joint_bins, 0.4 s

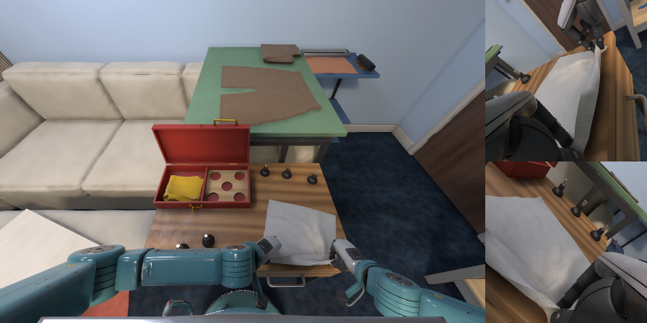R joints -12 65 -44 129 -15 -54 81, 273 -284 723, -1 -1 -100, 100 0 -1, 0, tips 15 39 124, 16 52 126, 6 45 63. L joints 36 15 -88 107 2 -65 47, 283 -76 725, 0 -1 -100, -67 74 0, 0, tips 16 -37 125, 17 -50 125, 6 -45 63. Torso joints 300. Base. Head 0 50. Camera 148 0 1351, 64 0 -77, 0 -100 0

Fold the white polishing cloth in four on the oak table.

128 128 128 128 128 128 128 36 126 98 134 123 162 136 128 127 133 128 128 128 128 128 128 128 52 126 164 134 124 90 135 128 130 134 128 128 128 128 128 128
